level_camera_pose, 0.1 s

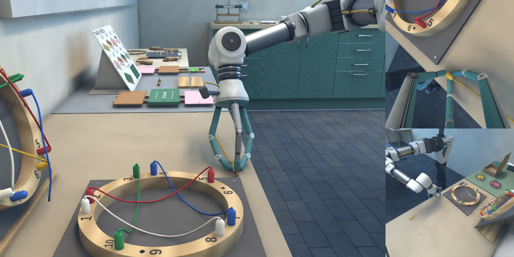R 98 370 811, 5 91 -42, -11 42 90, 16, tips 0 -17 199, 11 7 199, -12 6 199. Base. Camera 1145, 0 32 95, 100 0 0
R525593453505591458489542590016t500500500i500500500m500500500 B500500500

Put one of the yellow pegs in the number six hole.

R525591453505591458489542590012t500502499i498499499m502499499
